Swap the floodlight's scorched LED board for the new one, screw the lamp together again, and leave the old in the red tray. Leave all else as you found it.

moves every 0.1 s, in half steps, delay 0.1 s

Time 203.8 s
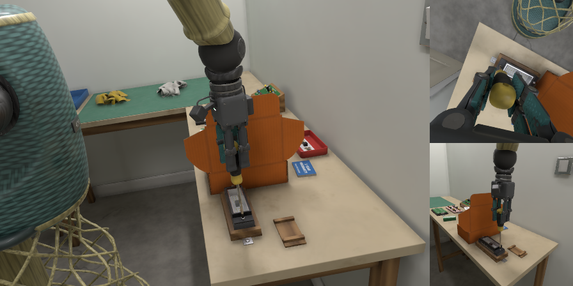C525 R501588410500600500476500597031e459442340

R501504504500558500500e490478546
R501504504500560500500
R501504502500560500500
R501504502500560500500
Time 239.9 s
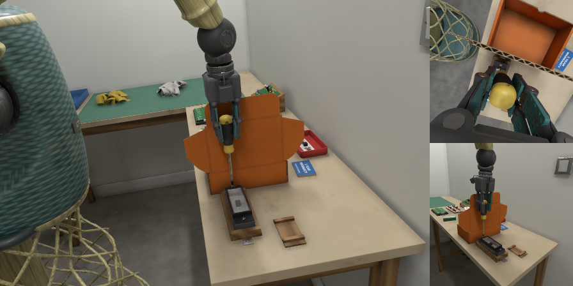C525 R499586444500600505598499522031e446428402

R502500499501400494500
R500500497502398496500
R500500500501398494500
R501498502501398494500e542528424
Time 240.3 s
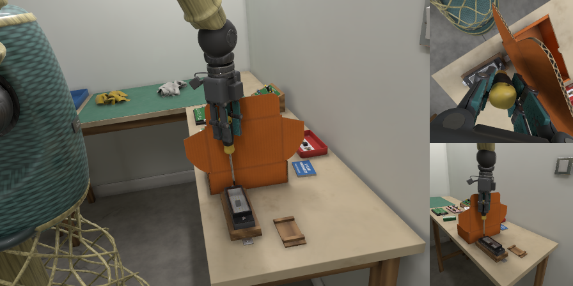C525 R499586444499600505556496583031e454431387

R500498500501398494500
R502500496502398493500e545538418
R500502497502396493500
R500500500501398494500e543548425
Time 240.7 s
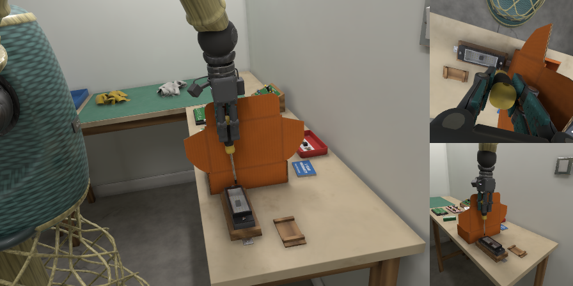C525 R499586444500600505480495598031e463438370

R501500502501398494500
R501500502501398494500e539554433
R500500500501398494500
R499500498501398494500e534554443
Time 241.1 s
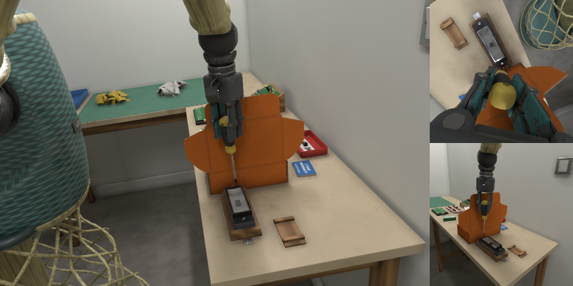C525 R499586444499600505416497554031e473449355

R500500500501396494500
R502500499502396493500e528554452
R502500499502398493500
R499500498501398494500e523548464
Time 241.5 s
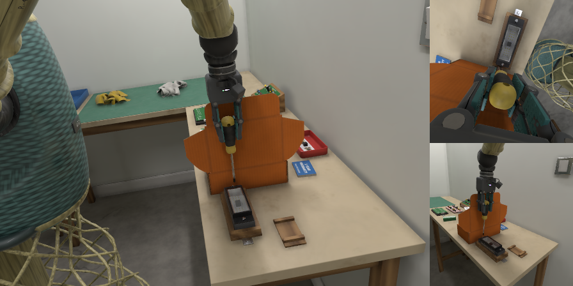C525 R499586444499600505403500477031e480461343

R498500501499396493500e524548469
R501500502499398493500
R500500500501396494500e517544474
R500500500501396494500
